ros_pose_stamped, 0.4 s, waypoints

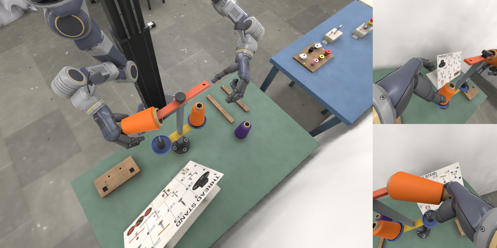R 390 -238 349, 35 61 -71, 85 -52 -2, 32, tips 15 23 124, 24 70 126, 6 71 125, -10 40 66, -21 39 60. L 428 90 339, -11 -83 -54, -98 18 -9, 85, tips 15 3 124, 24 -97 126, 6 -97 126, -10 -40 66, -21 -39 60. Base. Camera 657 -239 900, -33 23 -92, 61 79 -1
right_pose: {position: {x: 0.3896, y: -0.2378, z: 0.3488}, orientation: {x: -0.807, y: -0.450, z: -0.328, w: 0.196}}
right_gripper: {position: 0.0320}
right_thumb: {thumb_x: 0.0147, thumb_y: 0.0233, thumb_z: 0.1244}
right_index: {index_x: 0.0240, index_y: 0.0702, index_z: 0.1257}
right_middle: {middle_x: 0.0059, middle_y: 0.0705, middle_z: 0.1253}
right_ring: {ring_x: -0.0103, ring_y: 0.0404, ring_z: 0.0658}
right_little: {little_x: -0.0214, little_y: 0.0390, little_z: 0.0596}
left_pose: {position: {x: 0.4282, y: 0.0896, z: 0.3389}, orientation: {x: 0.545, y: -0.690, z: 0.334, w: 0.341}}
left_gripper: {position: 0.0849}
left_thumb: {thumb_x: 0.0151, thumb_y: 0.0030, thumb_z: 0.1244}
left_index: {index_x: 0.0236, index_y: -0.0969, index_z: 0.1258}
left_middle: {middle_x: 0.0060, middle_y: -0.0969, middle_z: 0.1257}
left_ring: {ring_x: -0.0096, ring_y: -0.0400, ring_z: 0.0658}
left_little: {little_x: -0.0210, little_y: -0.0387, little_z: 0.0599}
base: {forward: 0.0000, left: 0.0000, turn_left: 0.000}

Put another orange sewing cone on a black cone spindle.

right_pose: {position: {x: 0.3895, y: -0.2353, z: 0.3488}, orientation: {x: -0.807, y: -0.454, z: -0.325, w: 0.193}}
right_gripper: {position: 0.0321}
right_thumb: {thumb_x: 0.0145, thumb_y: 0.0233, thumb_z: 0.1243}
right_index: {index_x: 0.0240, index_y: 0.0703, index_z: 0.1257}
right_middle: {middle_x: 0.0059, middle_y: 0.0706, middle_z: 0.1252}
right_ring: {ring_x: -0.0104, ring_y: 0.0404, ring_z: 0.0660}
right_little: {little_x: -0.0207, little_y: 0.0392, little_z: 0.0598}
left_pose: {position: {x: 0.4300, y: 0.0976, z: 0.4414}, orientation: {x: 0.528, y: -0.748, z: 0.341, w: 0.215}}
left_gripper: {position: 0.0851}
left_index: {index_x: 0.0236, index_y: -0.0974, index_z: 0.1257}
left_middle: {middle_x: 0.0064, middle_y: -0.0974, middle_z: 0.1256}
left_ring: {ring_x: -0.0097, ring_y: -0.0400, ring_z: 0.0654}
left_little: {little_x: -0.0208, little_y: -0.0386, little_z: 0.0600}
base: {forward: 0.0001, left: 0.0001, turn_left: 0.000}
